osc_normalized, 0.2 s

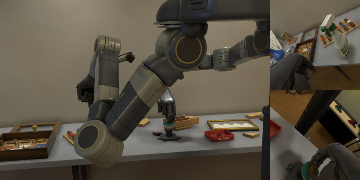R 508 -142 92, 0 -1 -100, -91 42 0, 17, tips 14 30 124, 24 62 125, 6 63 125, -10 40 63, -21 39 57. L 429 260 224, 0 0 -100, -100 0 0, 31, tips 15 -15 124, 15 -78 125, 7 -44 74, -10 -40 66, -21 -39 60. Base. Camera -469 762 487, 79 -58 -20, -60 -80 -3

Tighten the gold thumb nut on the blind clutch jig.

[-0.002, 0.000, -0.005, 0.008, -0.003, -0.590, 0.95, 0.000, 0.000, 0.000, 0.000, 0.000, 0.000, 0.000, 0.000, 0.000, 0.000, 0.000, -0.008, 0.002, 0.000, -0.014, 0.000, 0.000, 0.000, 0.000, 0.000, 0.000, 0.36, 0.000, 0.000, 0.000, 0.000, 0.000, 0.000, 0.000, 0.000, 0.000, 0.000, 0.000, 0.000, 0.000, 0.000, 0.000, 0.000, 0.000, 0.000]
